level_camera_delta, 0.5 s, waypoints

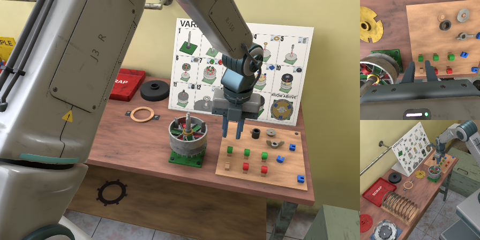R 128 503 542, -1 100 0, 98 1 -22, 24. Camera 578, -1 64 77, 100 2 0

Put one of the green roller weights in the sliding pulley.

R501542498500502499500
